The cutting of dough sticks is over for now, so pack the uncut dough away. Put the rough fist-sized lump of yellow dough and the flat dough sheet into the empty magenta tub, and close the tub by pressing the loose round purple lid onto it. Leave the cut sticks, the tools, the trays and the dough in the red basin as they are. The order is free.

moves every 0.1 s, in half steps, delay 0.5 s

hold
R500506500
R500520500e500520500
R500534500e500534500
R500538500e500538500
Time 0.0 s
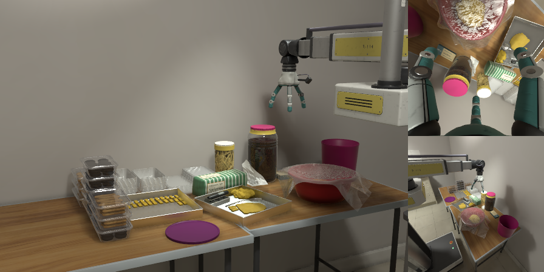C511 R589557720500600500409500458142t500418647i571541647m429541647e600496697

R500530500e500530500
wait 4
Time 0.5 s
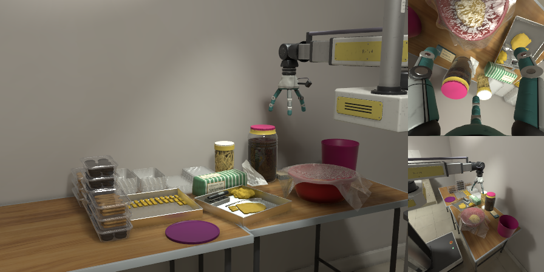C511 R589563720500600500409500458142t500418647i571541647m429541647e600501697

R498500500
R491500495504494498500t500504500i497498500m503498500
R481500492510488497500t500507500i494496500m506496500
R470498485513482494500t500510500i491495500m509495500
R464498484517478492500t500510500i491495500m509495500
R458496481521476490500t500509500i491495500m509495500
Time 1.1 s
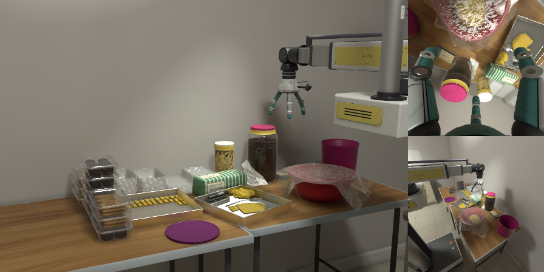C511 R589565720500600500409500459142t500418647i571541647m429541647e600503697

R453492479523472489500t500507500i491495500m509495500
R451488477523470489500t500505500i491495500m509495500
R451486477523472489500t500505500i491495500m509495500
R451484477523472487500t500506500i491495500m509495500
R451484477523472487500t500507500i497498500m503498500
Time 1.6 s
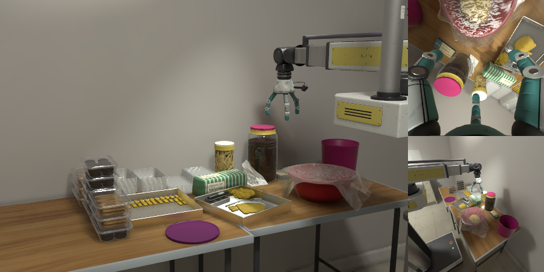C511 R583564717504599511416509447124t500430647i560535647m440535647e591503687

R451480477523472487500t500508500i496498500m504498500
R453478477523472485500t500499500i499499500m501499500
R451476477525472485500t500506500i486492498m514492498
R451474477525474485500t500498500i500500499m500500499
R451470477523474485500t500503500i501501500m499501500
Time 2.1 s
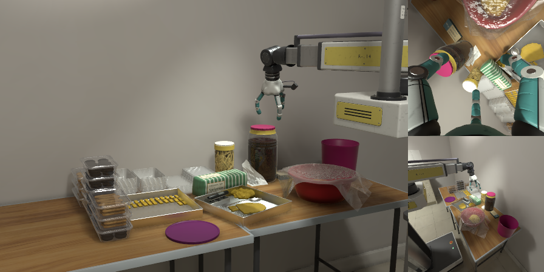C511 R570561712509594533435531431098t500439647i548528647m452528647e579503671

R451468477523474485500t500503499i500500501m500500501
R451466477525474485500i502501500m498501500
R451466477526476483500
R451464477524476483500
R453464479523478485500
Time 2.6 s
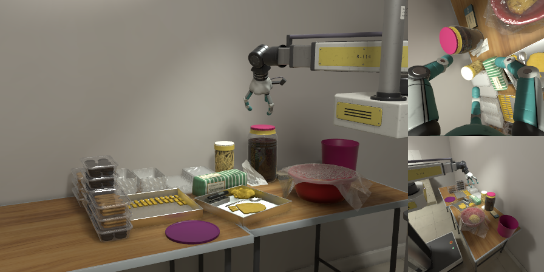C511 R557554707510583555459554427084t500445647i541524646m459524646e568503655

R462466482521482488500
R468472485517486490500
R477480488513490491500
R483486492509492493500
R492492497
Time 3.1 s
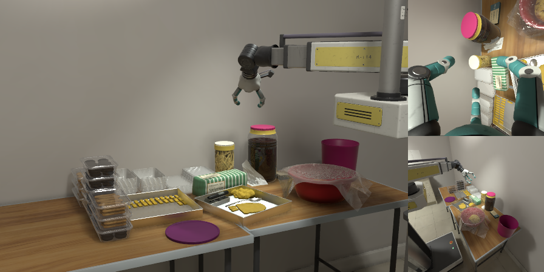C511 R544545701507568573484573434087t500448646i544526646m456526646e560503641

hold
hold
R500500500
hold
hold
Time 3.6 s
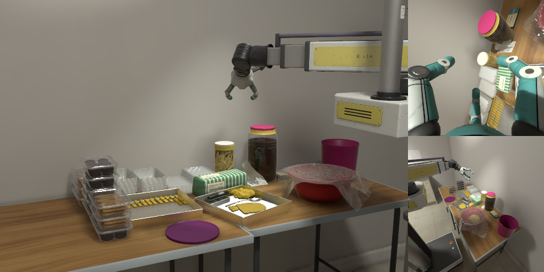C511 R537538698504558582498582442087t500448646i545526646m455526646e556503636

R500502500
R500506500e500508500
R500514500e500516498
R500522500e500524498
R500528500e502530500
R500534500e502536500
R500542500e500540500
R500548500e500544502
R500554500e500546502
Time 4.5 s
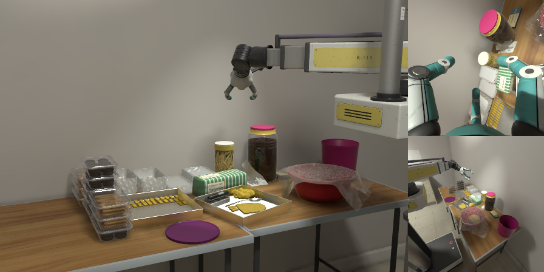C511 R537540698504558582497582442087t500448646i545526646m455526646e556506636

R500556500e500546504
R500554500e500546502
R502552500504500500500e502546502
R502552500e502546502
R500552500e500546502
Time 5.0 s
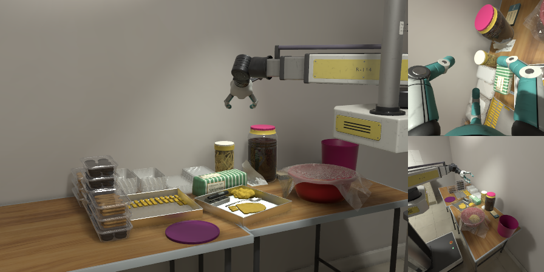C511 R537551698504558581497582442087t500448646i545526646m455526646e556516636

R500550500e500546500
R500550500e500546500
R500550500e500546500
R500552500e500546502
R500552500e500546502
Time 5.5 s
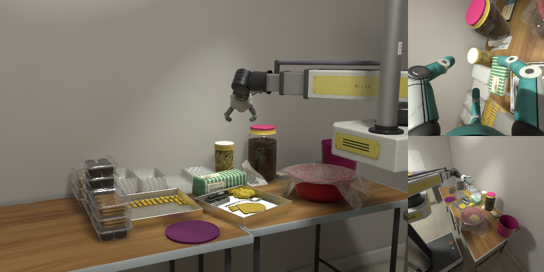C511 R537564698504559581498581441087t500448646i545526646m455526646e556529636

R500552500e500546502
R500552500e500546502
R500554500e500546502
R500554500e500546502
R500550500e500546500
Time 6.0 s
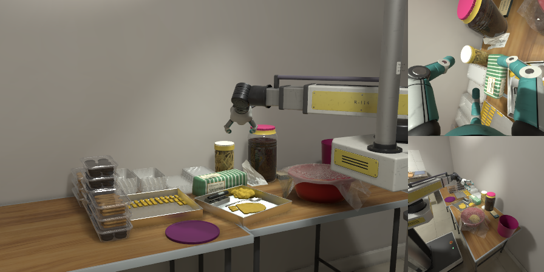C511 R537576698504559581498581441087t500448646i545526646m455526646e556541636

R500550500e500546500
R500550500e500546500
R500550500e500546502
R500550500e500546500
R500552500e500546502
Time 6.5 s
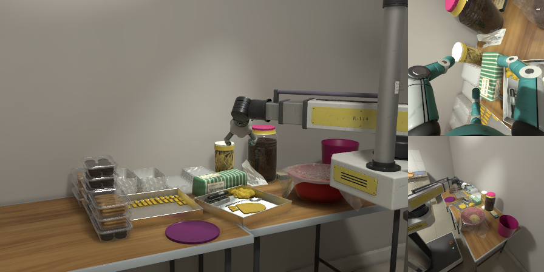C511 R537589698504559581498581441087t500448646i545526646m455526646e556554636

R500552500e500546502
R500552500e500546502
R500552500e500546502
R500550500e500546500
R500552500e500546502
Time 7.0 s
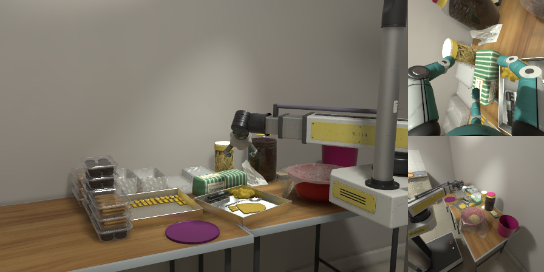C511 R537601698504559581498581442087t500448646i545526646m455526646e556566636

R500550500e500546500
R500550500e500546500
R500550500e502546500
R500548500e502546500
R500542500e502546498
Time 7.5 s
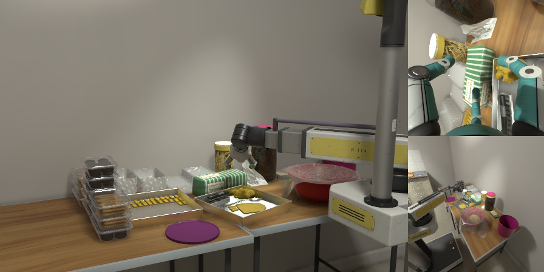C511 R537614698504559581498581441087t500448646i545526646m455526646e556579636

R500534500e502538498
R500524500e502526498
R500514500e502514500
R500508500e502508500
hold
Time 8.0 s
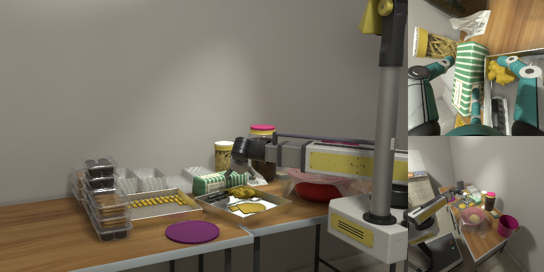C511 R537627698504558582498582442087t500448646i545526646m455526646e556591636

hold
hold
hold
hold
hold
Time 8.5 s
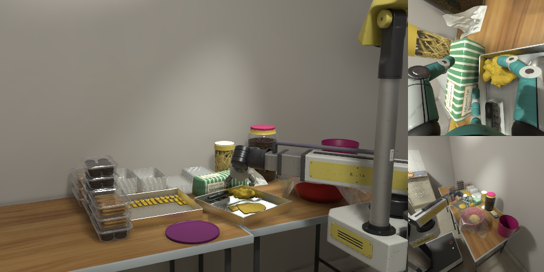C511 R537631698504557582498582443087t500448646i545526646m455526646e556596636

R504508500496500500500
R508514501490500501500
R510522501486500502500
R508528501482500500500
R506530501480500500500
R502530502480500500500
R502526502482500500500
R500522502484500502500t500502500i498500500m502499500
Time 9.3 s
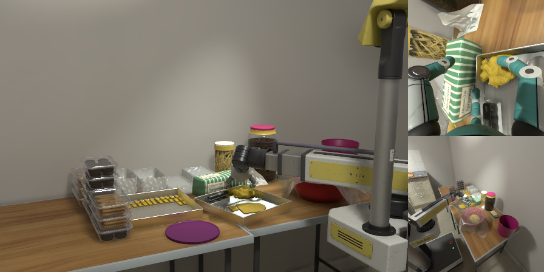C511 R538634698503562578497579438087t500448646i545526646m455526646e557596638

R500516502488500501500t500506500i495499500m505497500
R500512502492500501500t500509500i491498500m508496500
Rt500511500i489497500m509495500
Rt500511500i488497501m510494500
Rt500511500i489497501m510494500
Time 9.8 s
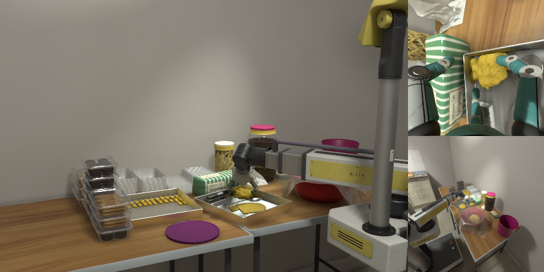C511 R539641698503574567497567426087t500448646i545523646m456525646e558596643

R498500502500500502500t500511500i489497500m510494500
Rt500511500i488496500m511494500
R498502502498500500500t500511501i488496500m511494500
Rt500509501i488496500m512494500
R500502502t500504500i499503499m507498499
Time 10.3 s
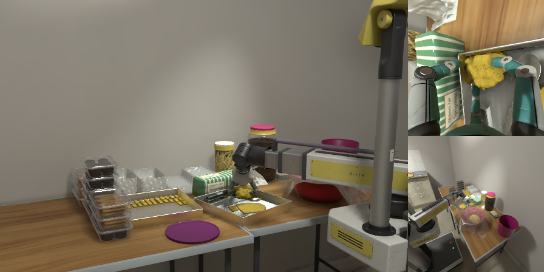C511 R539643698503577564497564423061t500463646i536518647m466519647e558596645

R500502502498500502500t500503500i500504499m508497499
R500504502t500504499i492499498m507498498
R500504502498500500500t500507498i486496497m511495496
R500504502496500500500t500501500i495501500m505499499
R500504502t500501500i497502500m505499499
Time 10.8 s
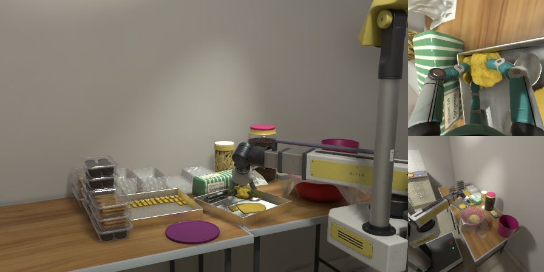C511 R539643698503577563497563423039t500478647i529513648m475513648e557596646

R500504502498500500500t500505498i492500498m510497497
R500504502498500500500t500510496i486497496m515493494
R500504502496500500500t500511495i484496495m517493492
R500504502t500509496m515494493
R498504502496500500500
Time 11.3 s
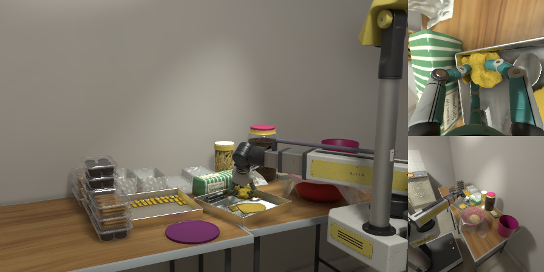C511 R539644698503579561497561421034t500481647i528511646m478511647e558596647

R500504500
R500504502496500500500t500506498
R500504502i490499497m510497496
hold
Ri491500498
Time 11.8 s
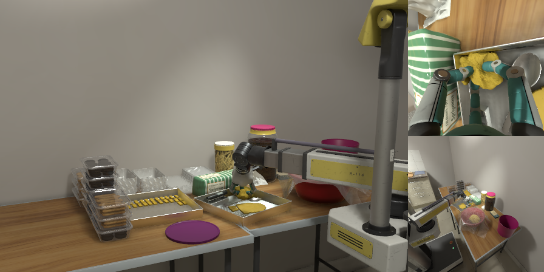C511 R539645698503581559497559419019t500487644i522508644m485506644e558596648

Rt500504498i493501499m508498498
Rt500503499i495502500m506500499
Rt500501500i497503501m504501500
Rt500500501i499504501m503502500
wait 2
R500496502504500502500i498504501m503501500
R500488500510500501500
R500478500518500500500
R500472500522500500500
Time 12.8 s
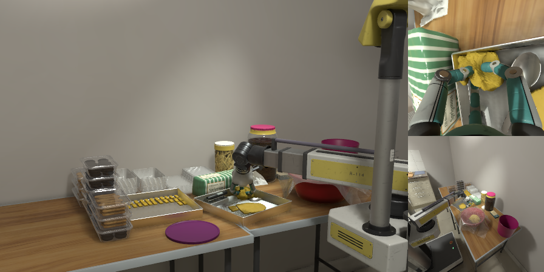C511 R539646698503582558497558418019t500487646i521507644m485506645e558596649

R500470498520500500500t500501500
R500474498518500498500t500499501i500501501m500501501
R500478498514500498500t500502501i497499501m503499501
R500484500510500501500t500503501
R500490500506500501500i496497500m505497500
R500496500t500504500i494496499m506496499
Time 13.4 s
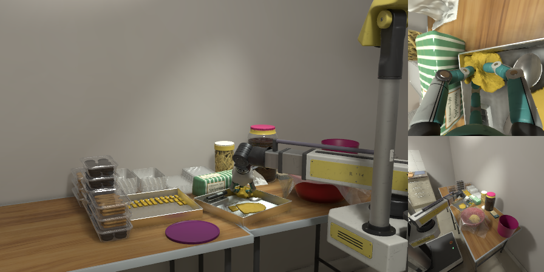C511 R539641698503574568497568426020t500488645i521512646m485508646e558596643

Rt500505500m507496499
Rt500505500i493496499m507496498
Rt500505500m504498498
Rt500506500i493496499
Rt500504498i494497497m508496496
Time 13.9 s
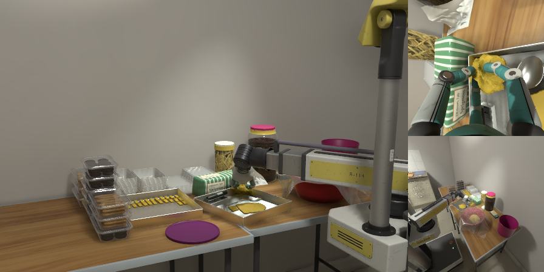C511 R539637698503567574497574433017t500491647i521512648m486508648e558596640

R500494500t500505497i492495496m511494495
R500484500t500505497i491495496e500484500
R500470500m511494496e500472500
R500460500e500462500
R500450500e500456496
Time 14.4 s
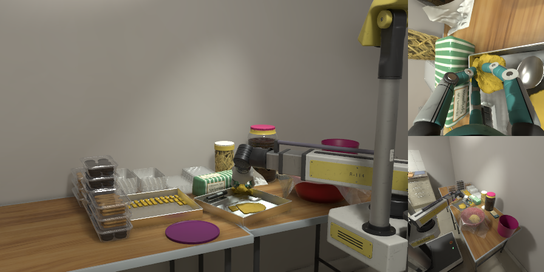C511 R539637698503567574497574433012t500495648i519510649m486508649e558596640

R500440500e501454494
R500442500e501454494
R500444500e502454496
R500448500e500454498
R500450498e500454498
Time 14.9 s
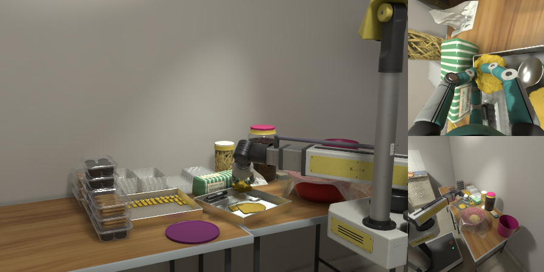C511 R539630698503567574497574433009t500496647i517509647m488507649e558588640

R502446500e502454498
R500446500e502454498
R500446500e500454498
R500448500e500454500
R502448500e500454500
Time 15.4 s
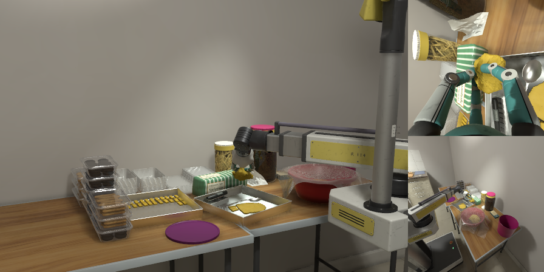C511 R539615698503566575497576435009t500496647i516509647m488507649e558575639

R500446500e500454498
R500448500e500454498
R500448500e500454500
R500452500e500454500
R500458500e500454504
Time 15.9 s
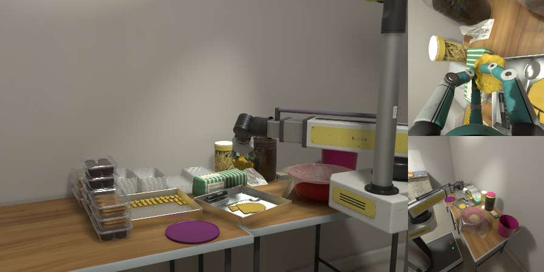C511 R539603698503565576497576435008t500496647i516509647m488507649e558563639

R500470500e500466504
R500484500e500484502
hold
hold
R504500502
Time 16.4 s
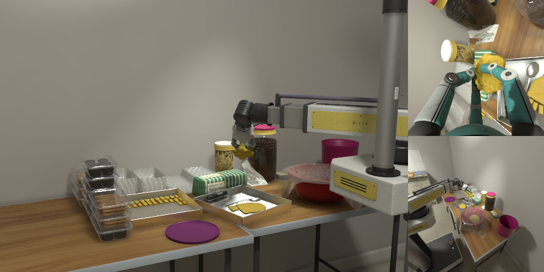C511 R539592698503566575497575434008t500496647i516509647m488507649e558550639

R519500508
R538498518502502500500
R561496527
R576496536502504500500
R589494542504504502500
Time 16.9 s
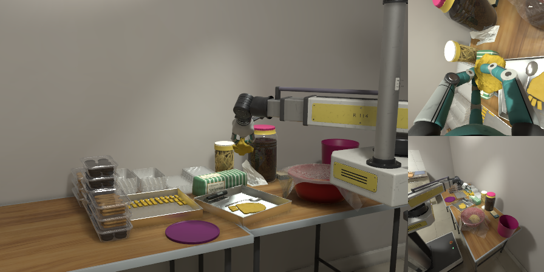C511 R539589698503567574497574433008t500496647i516509647m488507649e558548640

R596494546504504500500
R602494547504506500500
R600492549504508500500
R598492550506508499500
R598492552506508497500
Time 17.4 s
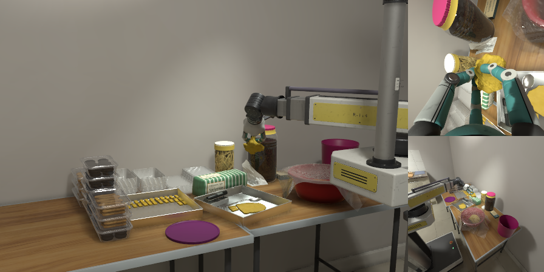C511 R555588706505566575495575435008t500496647i516509647m488507649e572548645

R597494556504508498500
R595494560504510500500
R593494560504512500500
R591496562502512498500
R590496565502510498500
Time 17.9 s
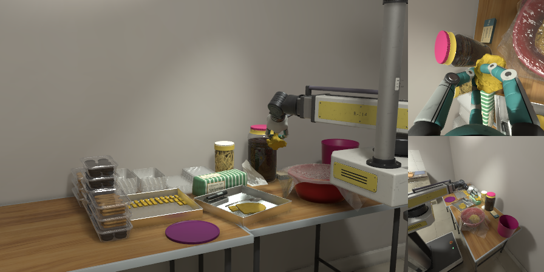C511 R585587721510563577492578438008t500496647i516509647m488507649e592548653

R588496567502510498500
R588496567502512500500
R586498569502512500500
R586498571502510500500
R586498571500510498500
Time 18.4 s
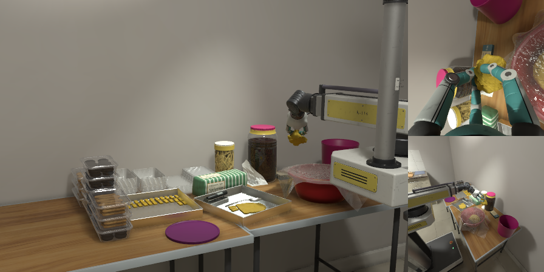C511 R607586736517561577487579440008t500496647i516509647m488507649e608548666

R586500571500510498500
R584500571500510500500
R584498571502510500500
R584498571502508500500
R582498567500508500500
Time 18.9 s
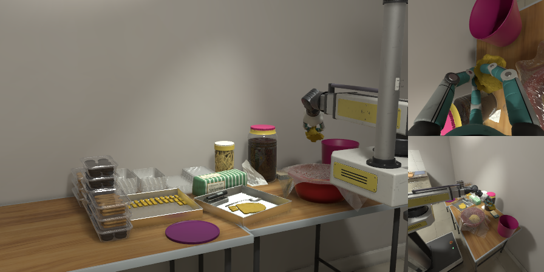C511 R631585754524561576482579442008t500496647i516509647m488507649e623548683

R577498564500506498500
R566498555500506498500
R555498546
R540498534502504500500
R529498523
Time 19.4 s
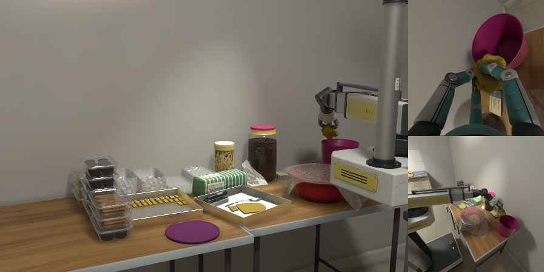C511 R653585773530561574477579444008t500496647i516509647m488507649e638548703

R513498511
R504500504
hold
hold
hold
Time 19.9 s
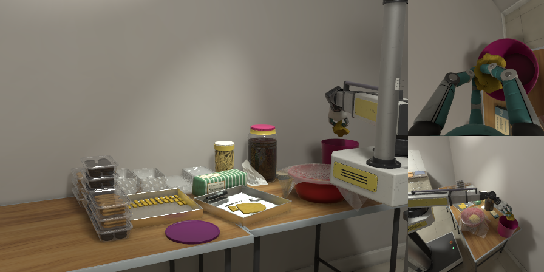C511 R667585784533560573475580445008t500496647i516509647m488507649e648548714

R500510500494500501500
R502522500486502504500
R502534502479502506500
R500540502473502507500
R500544504469502509500
R500546504467502510500
R502544504465502510500
